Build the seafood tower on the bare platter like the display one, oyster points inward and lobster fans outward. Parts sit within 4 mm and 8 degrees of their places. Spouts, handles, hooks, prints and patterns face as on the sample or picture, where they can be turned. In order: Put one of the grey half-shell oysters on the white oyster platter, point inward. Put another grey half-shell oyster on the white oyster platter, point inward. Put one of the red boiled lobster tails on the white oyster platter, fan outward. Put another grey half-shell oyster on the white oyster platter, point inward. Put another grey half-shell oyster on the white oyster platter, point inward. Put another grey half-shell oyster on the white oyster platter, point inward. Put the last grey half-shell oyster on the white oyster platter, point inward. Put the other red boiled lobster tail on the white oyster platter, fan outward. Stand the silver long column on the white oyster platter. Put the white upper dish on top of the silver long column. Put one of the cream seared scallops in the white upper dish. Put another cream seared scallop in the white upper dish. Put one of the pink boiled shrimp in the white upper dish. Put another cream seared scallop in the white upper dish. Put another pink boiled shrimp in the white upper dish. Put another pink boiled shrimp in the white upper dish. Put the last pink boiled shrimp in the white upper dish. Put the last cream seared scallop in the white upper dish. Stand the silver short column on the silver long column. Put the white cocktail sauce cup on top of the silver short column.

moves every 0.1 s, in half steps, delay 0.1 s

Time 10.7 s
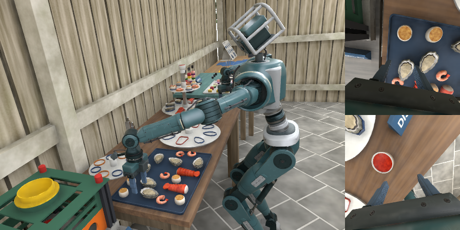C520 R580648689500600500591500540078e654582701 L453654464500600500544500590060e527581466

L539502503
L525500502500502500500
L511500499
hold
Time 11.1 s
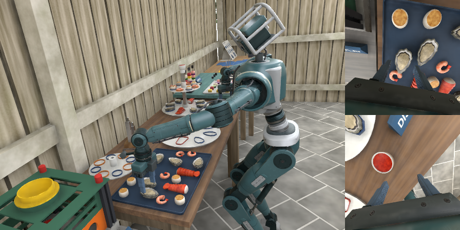C520 R580648689500600500591500540078e654582701 L460654464500600500547500589060e533582462

L500500500
hold
hold
L500520500
L500540500
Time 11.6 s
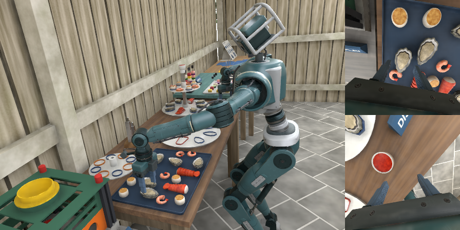C520 R580648689500600500591500540078e654582701 L460654464500600500546500589060e533582462

L501540498
L500530500
L500518500
hold
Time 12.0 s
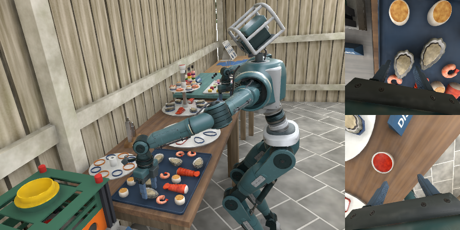C520 R580648689500600500591500540078e654582701 L460663464500600500547500589060e531583463

hold
L500500500500500500485
hold
hold
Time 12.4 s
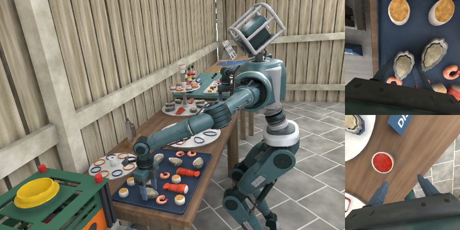C520 R580648689500600500591500540078e654582701 L460663464500600500546500589051e531583463

hold
hold
hold
L500482500500500500496
L501464504
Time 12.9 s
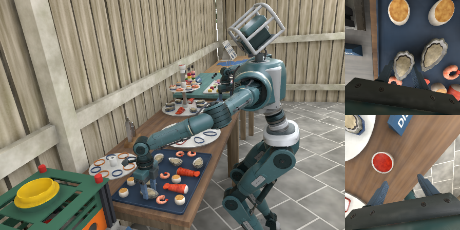C520 R580648689500600500591500540078e654582701 L460662464500600500547500589047e532583463

L504452533500500500505
L508452564
L511470586
L513490599502498501500
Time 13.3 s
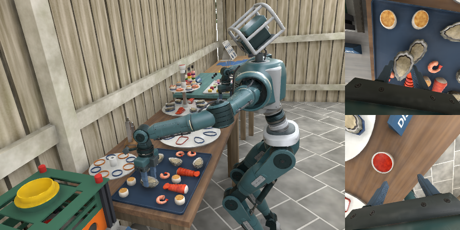C520 R580648689500600500591500540078e654582701 L462653476500600499546501589047e534582461

L513498606
L513498608
L513498608501498498500
L513496606e465484530
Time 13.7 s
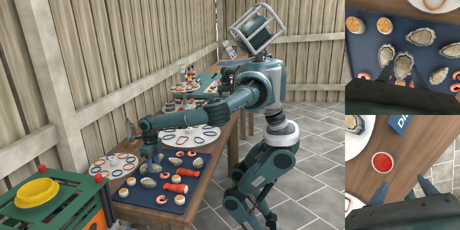C520 R580648689500600500591500540078e654582701 L464652500500600500545500589047e529581465

Re499506502 L513496606
L513496606
L513498606500498500500
L511498605
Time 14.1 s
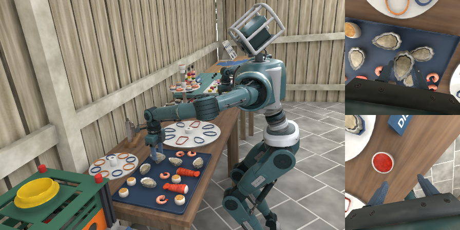C520 R580648689500600500591500540078e654583701 L467652524500600500544500590047e520578474

L513498606e455484559
L513498606502498501500
L513496606
L513498606
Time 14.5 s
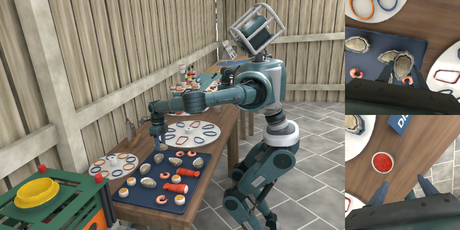C520 R580648689500600500591500540078e654583701 L470651547500600500543500590047e510575487

L511498605501498498500
L511496605
L513496606e473490586
L514498604e478492590
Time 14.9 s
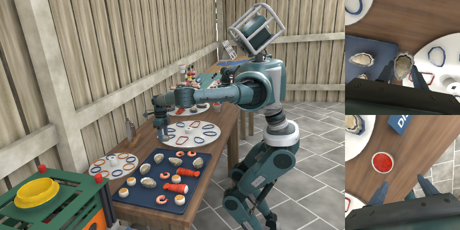C520 R580648689500600500591500540078e654583701 L472651571501600500542500591047e503574506

L511498605499498502500
L513500606
L513500606
L511500605502498501500
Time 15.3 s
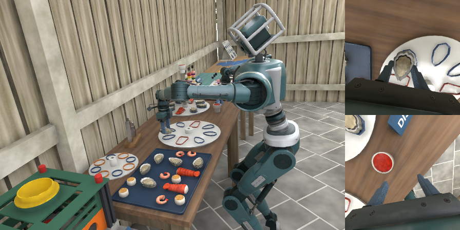C520 R580648689500600500591500540078e654583701 L475651595500600499541500591047e500575527

L511502605
L511504599
L509508579
L506510552
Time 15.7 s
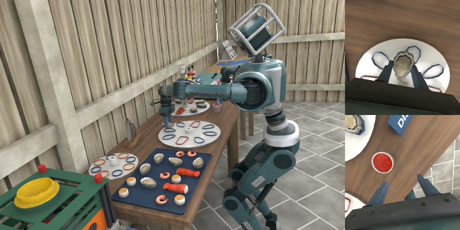C520 R580648689500600500592500540078e654583701 L477651614500600500541500591047e502578543

L502506526
L501502509
hold
hold
hold
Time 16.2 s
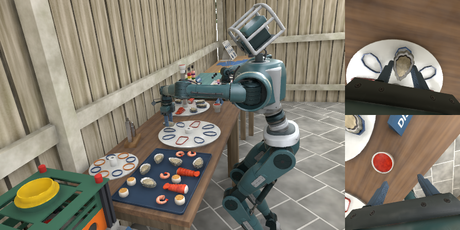C520 R580648689500600500591500540078e654583701 L478653620500600500541500591047e504580551

L498510499
L497522501
L499530502
L499528502
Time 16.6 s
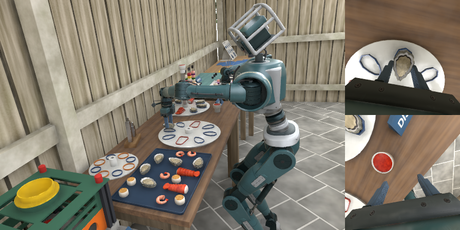C520 R580648689500600500591500540078e654583701 L477657620500600500541500591047e504583552

L499522502
L500514500
L500508500
L500504500500500500512
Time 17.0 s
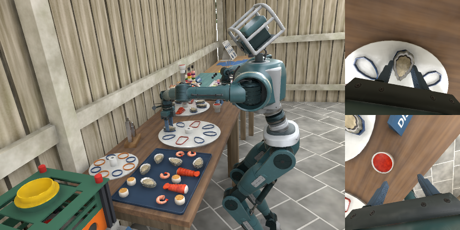C520 R580648689500600500591500540078e654583701 L477661620500600500541500591047e504585552

hold
hold
hold
hold
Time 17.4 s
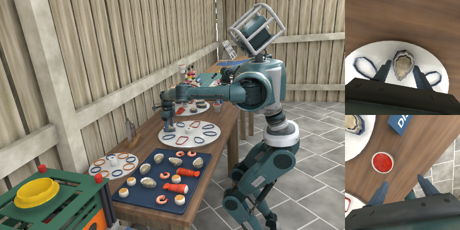C520 R580648689500600500591500540078e654583701 L477661620500600500541500591059e504585553

hold
L500480494
L502462482
L505464447500504500500
L508478412500508500504
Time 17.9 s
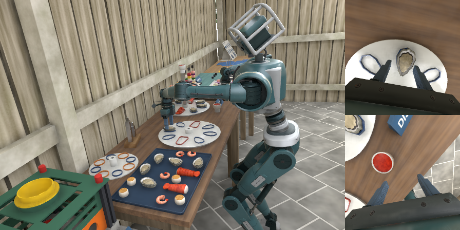C520 R580648689500600500591500540078e654583701 L478655614500600500542500591059e502581546

L509488396500510500500
L513492392499510497500e492472398
L513492392499510497500
L510492394500510500500
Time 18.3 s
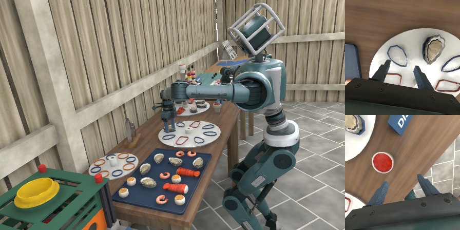C520 R580648689500600500592500540078e654583701 L481652591500600500549500587063e500575522

L510494394500510500500
L510494394498510499500
L512494394498510499500
L512494394498510499500
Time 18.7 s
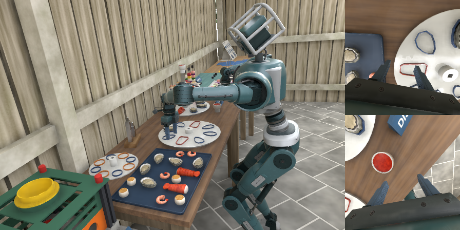C520 R580648689500600500591500540078e654583701 L483651568499600500555500583063e505573499

L511494392499510497500
L509496396501510498500
L509498396500510500500e556508415
L510500394498510499500e563510418
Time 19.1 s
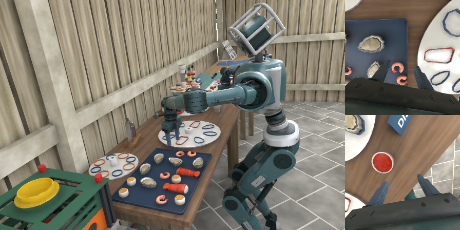C520 R580647689500600500591500540078e654583701 L486650544500600500562500579063e517575478

L509506396498510499500e568518423
L509512402500508500500
L508518427500506500500
L505522453498504499500
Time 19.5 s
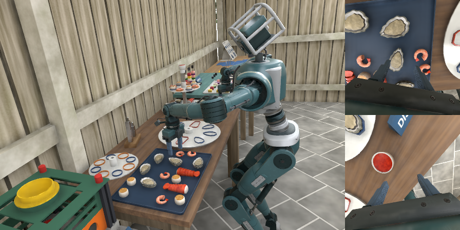C520 R580647689500600500591500540078e654583701 L488652523500600501566499575063e531580463

L501516477
hold
hold
hold
hold
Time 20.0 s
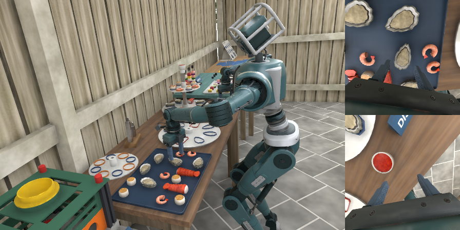C520 R580648689500600500591500540078e654583701 L488654520500600500567500574063e532581462

L498520499500502500500
L496540501
L497540501
L500530500
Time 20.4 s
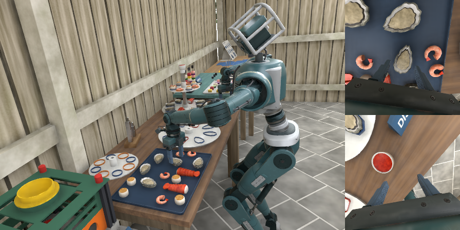C520 R580648689500600500591500540078e654583701 L488661520501600500568500574063e531582464

L500518500
hold
hold
L500500500500500500484
hold
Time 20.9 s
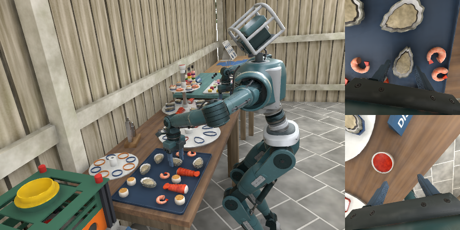C520 R580648689500600500591500540078e654583701 L488663520500600500568500574063e530582464

hold
hold
hold
hold
L502480501500500500496
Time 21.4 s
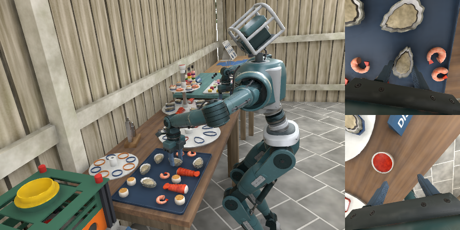C520 R580648689500600500591500540078e654583701 L487663520500600500568500574049e530582464

L506462506
L523454531500496500505
L544456559500492500500
L558470578500490500500e471478524
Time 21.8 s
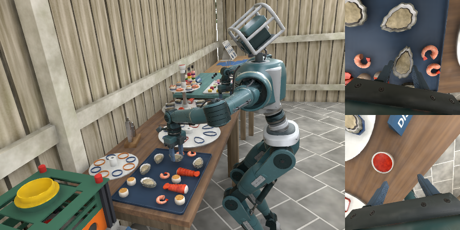C520 R580647689500600500591500540078e654583701 L491655525500600500566500575048e530581464

L563486584500488500500e458476537
L564494587500488500500e450480549
L566496587501488498500e444482561
L566496587501488498500e442482573
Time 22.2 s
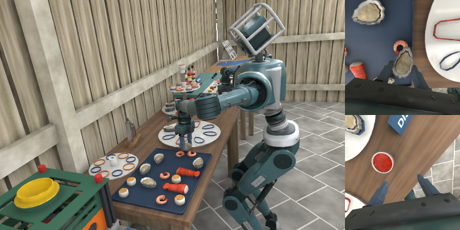C520 R580648689500600500591500540078e654583701 L505652544499600499559501580048e519576475

L567498590501488498500e441484583
L566498587500488500500e444484597
L564496587502488501500
L566498587503488499500
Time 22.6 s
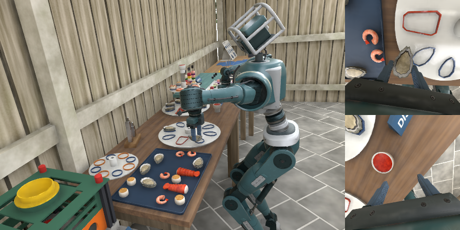C520 R580648689500600500591500540078e654583701 L519651564499600499552501585048e506572497

L566500587501488498500
L564500587500488500500
L561502583500488500500e487500616
L548508565501490498500e497502592
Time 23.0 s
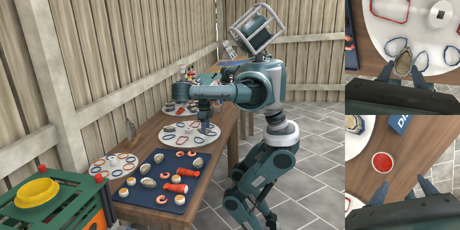C520 R580648689500600500591500540078e654583701 L532651581500600500545501589048e501573517

L532510544500494500500
L516508522502496501500
L506504508
hold
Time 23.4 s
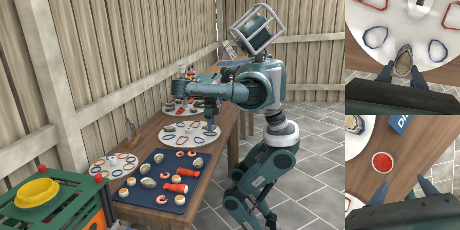C520 R580648689500600500591500540078e654583701 L540653592500600500540500592048e501574533

hold
hold
L499518502
L501536504
L501534504
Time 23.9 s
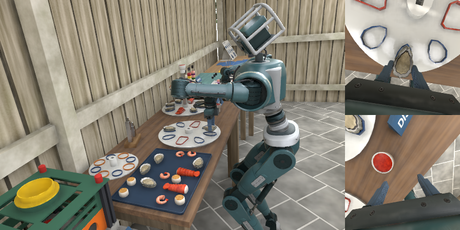C520 R580648689500600500591500540078e654583701 L540656592500600500540500592048e500576534

L499522502
L500512500
L500506500500500500512
hold
